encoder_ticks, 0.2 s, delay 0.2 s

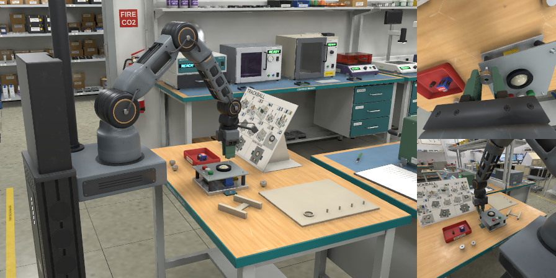R joints -6 42 105 0 32 -160, 507 49 96, 1 0 -100, -24 -97 0, 23. Torso joints 555. Base. Camera -352 -1328 666, 47 83 -30, 87 -49 0
1977,2525,3246,2048,2416,227,23,555,0,0,2048

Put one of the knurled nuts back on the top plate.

1979,2530,3246,2049,2410,224,15,555,0,0,2048
